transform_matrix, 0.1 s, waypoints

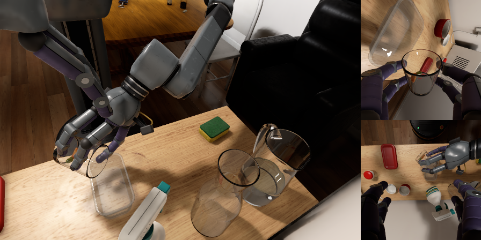R 721 -140 341, 0 0 -100, 0 100 0, 151, tips 22 -87 176, 22 87 176, -22 87 176, -22 -87 176. L 648 -105 132, 17 -73 -67, 46 -54 70, 68, tips 22 45 176, 22 -43 176, -22 -41 176, -22 43 175. Camera 975 -81 551, -57 40 -71, 47 87 11
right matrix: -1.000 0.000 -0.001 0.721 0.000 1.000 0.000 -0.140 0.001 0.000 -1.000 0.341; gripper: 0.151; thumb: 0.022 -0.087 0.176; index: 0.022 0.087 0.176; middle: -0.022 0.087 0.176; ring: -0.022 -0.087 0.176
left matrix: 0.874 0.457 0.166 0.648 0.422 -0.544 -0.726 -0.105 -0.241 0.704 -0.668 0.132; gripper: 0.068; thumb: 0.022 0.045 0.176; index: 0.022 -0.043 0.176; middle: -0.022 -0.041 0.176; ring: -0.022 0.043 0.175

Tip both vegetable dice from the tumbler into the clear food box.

right matrix: -1.000 0.000 0.000 0.720 0.000 1.000 0.000 -0.140 0.000 0.000 -1.000 0.342
left matrix: 0.804 0.593 0.046 0.657 0.355 -0.417 -0.837 -0.097 -0.477 0.689 -0.546 0.131; gripper: 0.053; thumb: 0.022 0.032 0.174; index: 0.022 -0.020 0.171; middle: -0.022 -0.019 0.171; ring: -0.022 0.020 0.171
